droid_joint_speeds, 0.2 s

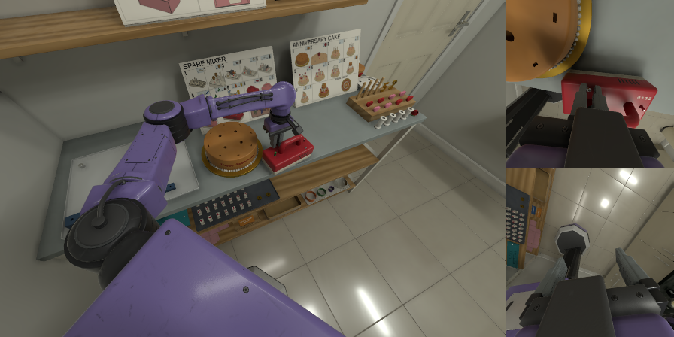R joints 162 74 58 118 8 -152 110, 341 -319 375, 0 0 -100, 0 -100 0, 94. L joints 84 40 93 80 -61 -107 131, 586 216 88, 0 0 -100, 84 -54 0, 14. Torso joints 780. Base. Head 31 55. Camera 112 37 625, 49 29 -82, 52 -86 0

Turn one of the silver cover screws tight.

[-0.01, 0.00, 0.00, 0.00, 0.00, 0.00, 0.00, 0.00, -0.01, -0.04, -0.06, -0.05, -0.02, 0.04, 0.08, 0.85, 0.000, 0.000, 0.000, 0.00, 0.00, 0.00]
